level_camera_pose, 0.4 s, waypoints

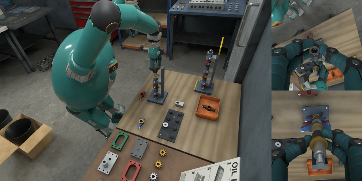R 52 560 770, 2 100 3, 43 -3 90, 13, tips 0 -15 145, 12 15 146, -12 15 146. L -49 410 910, -2 100 0, 82 1 57, 7, tips 0 12 145, 12 -12 146, -12 -14 147. Base. Camera 780, -7 68 73, 100 10 0
R513640442502600503543497590013t500500500i500500500m500500500 L488602478498600500582501557007t500500500i500500500m500500500 B500500500

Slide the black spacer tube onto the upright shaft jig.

R513648442502600503543497590000t500513495i500488496m500487495 L488602477498600500582501557000t500495498i500504498m500504499
